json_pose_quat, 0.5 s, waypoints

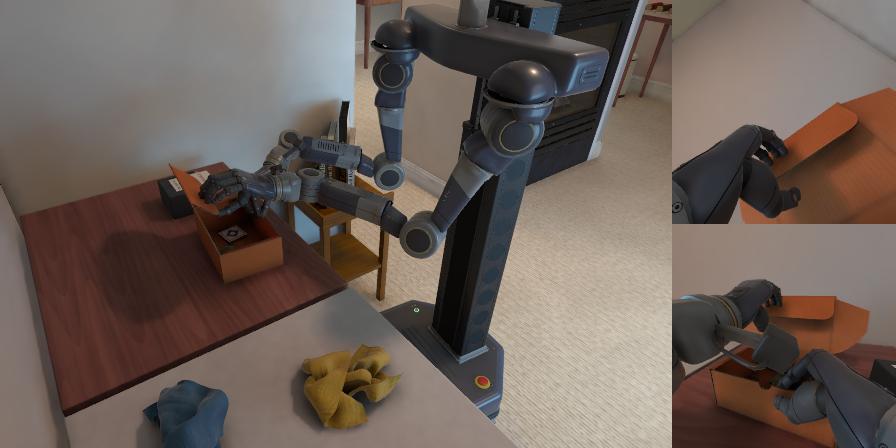R 489 -183 73, 24 66 -71, 94 3 35, 0, tips 15 38 124, 21 52 126, 4 50 125, -12 47 122, -26 51 109. L 615 -114 176, 89 0 -45, -45 -1 -89, 51, tips 15 -16 124, 21 -80 124, 4 -84 124, -12 -76 121, -27 -74 110. Base. Camera 786 837 748, -38 -74 -56, -89 46 0
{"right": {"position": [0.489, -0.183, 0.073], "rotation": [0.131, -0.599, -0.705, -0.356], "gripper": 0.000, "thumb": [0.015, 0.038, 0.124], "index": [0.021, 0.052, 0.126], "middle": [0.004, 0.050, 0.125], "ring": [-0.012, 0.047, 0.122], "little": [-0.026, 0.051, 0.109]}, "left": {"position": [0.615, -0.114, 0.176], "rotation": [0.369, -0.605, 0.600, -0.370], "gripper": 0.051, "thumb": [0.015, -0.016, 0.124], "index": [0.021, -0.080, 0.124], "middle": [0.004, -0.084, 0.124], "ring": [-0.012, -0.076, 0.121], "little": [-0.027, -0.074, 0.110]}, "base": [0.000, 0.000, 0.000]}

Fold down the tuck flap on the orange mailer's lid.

{"right": {"position": [0.489, -0.184, 0.070], "rotation": [0.138, -0.603, -0.697, -0.363], "thumb": [0.018, 0.058, 0.117], "index": [0.019, 0.038, 0.120], "middle": [0.004, 0.045, 0.123], "ring": [-0.012, 0.045, 0.120], "little": [-0.031, 0.051, 0.109]}, "left": {"position": [0.574, -0.113, 0.188], "rotation": [0.366, -0.610, 0.601, -0.364], "gripper": 0.038, "thumb": [0.015, -0.019, 0.124], "index": [0.020, -0.072, 0.125], "middle": [0.004, -0.074, 0.125], "ring": [-0.012, -0.075, 0.121], "little": [-0.027, -0.077, 0.109]}}
